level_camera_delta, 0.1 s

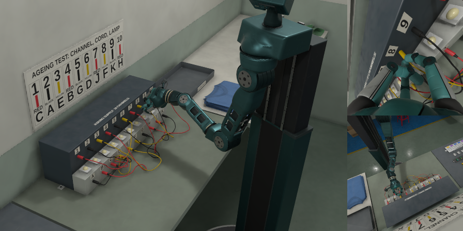R -111 1072 1772, -66 64 39, 56 77 -32, 14, tips 0 29 104, 7 4 149, -8 5 149. Base. Camera 2009, 1 53 84, 100 -3 0

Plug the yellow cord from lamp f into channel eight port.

R501500499500500500499t500500500i507504500m495503499 B500500500
